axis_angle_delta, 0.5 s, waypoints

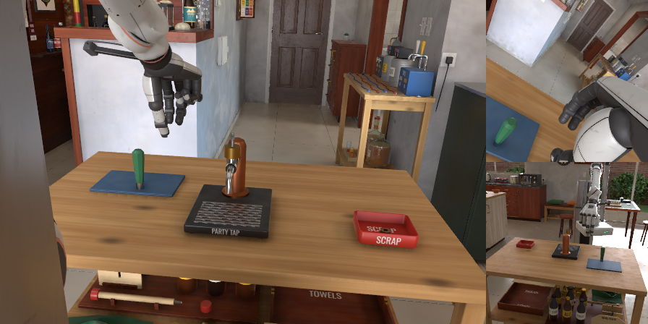R 677 -245 197, 17 -9 -98, 86 -48 19, 45, tips 21 33 176, 33 99 178, 9 99 177, -14 57 94, -30 56 85. Camera -264 -118 443, 89 -30 -34, -31 -95 3

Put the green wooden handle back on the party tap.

position: 5.2 4.1 -3.1; rotation: 0.02 0.27 0.96 33.5; gripper: 4.4; thumb: -0.1 0.0 -0.1; index: 0.0 0.0 0.0; middle: 0.0 0.0 0.0; ring: 0.0 0.0 0.0; little: 0.0 0.0 -0.1
